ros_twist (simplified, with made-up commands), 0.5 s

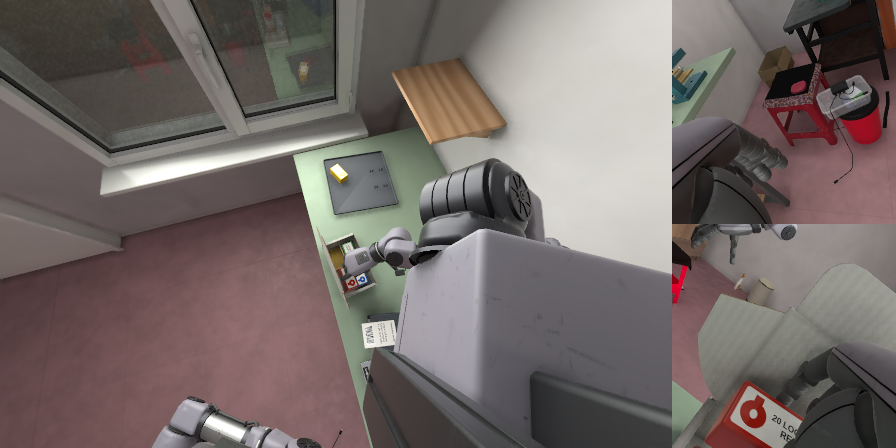R 155 -186 120, 16 14 -98, 80 56 21, 17, tips 22 32 125, 24 87 126, 5 40 64, -11 40 66, -27 37 59. L 383 391 70, 8 4 -100, 92 -39 6, 96, tips 15 12 123, 26 -105 124, 5 -106 125, -16 -106 122, -40 -102 103. Base. Head -74 69. Camera 175 -54 924, 10 -35 -93, -96 -27 0

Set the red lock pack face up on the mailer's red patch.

right_twist: {linear: {x: 0.008, y: 0.003, z: -0.071}, angular: {x: 0.06, y: -0.08, z: 0.01}}
right_gripper: {position: 0.002}
right_thumb: {thumb_x: 0.000, thumb_y: 0.000, thumb_z: 0.000}
right_index: {index_x: 0.000, index_y: 0.000, index_z: 0.000}
right_middle: {middle_x: 0.000, middle_y: 0.000, middle_z: 0.000}
right_ring: {ring_x: 0.000, ring_y: 0.000, ring_z: 0.000}
right_little: {little_x: 0.000, little_y: 0.000, little_z: 0.000}
left_twist: {linear: {x: 0.000, y: 0.000, z: 0.000}, angular: {x: 0.00, y: 0.00, z: 0.00}}
left_gripper: {position: 0.096}
left_thumb: {thumb_x: 0.000, thumb_y: 0.000, thumb_z: 0.000}
left_index: {index_x: 0.000, index_y: 0.000, index_z: 0.000}
left_middle: {middle_x: 0.000, middle_y: 0.000, middle_z: 0.000}
left_ring: {ring_x: 0.000, ring_y: 0.000, ring_z: 0.000}
left_little: {little_x: 0.000, little_y: 0.000, little_z: 0.000}
cmd_vel: {linear: {x: 0.000, y: 0.000}, angular: {z: 0.000}}
head: {pan: 0.00, tilt: 0.00}
